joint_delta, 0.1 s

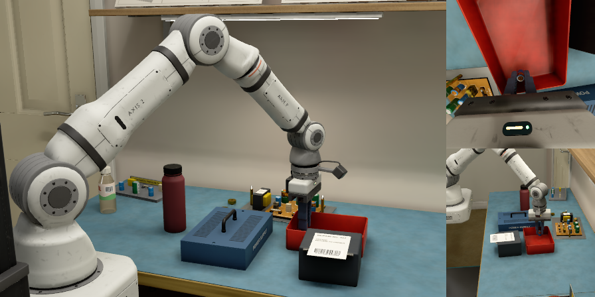R joints 34 47 88 0 45 -119, 564 -343 39, 0 0 -100, -100 10 0, 15. Torso joints 479. Base. Camera -681 -627 546, 90 36 -24, 37 -93 -2

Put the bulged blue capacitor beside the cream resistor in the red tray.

R500508499500494500515 B500500500
